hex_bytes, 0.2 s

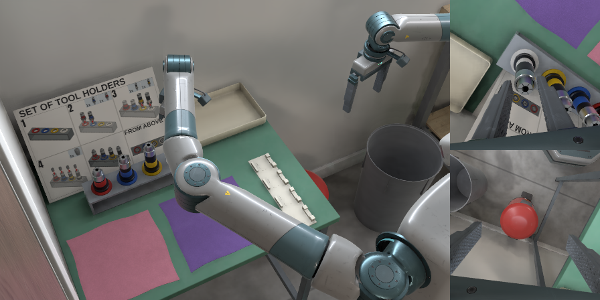R 430 1158 1178, 0 100 0, -77 0 -64, 128. L -137 1182 1050, -11 99 4, -33 0 -94, 37. Base. Camera 1366, 1 77 64, 100 -1 0

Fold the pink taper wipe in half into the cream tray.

8008008008008008000008007FE7B1800800800B56800800800
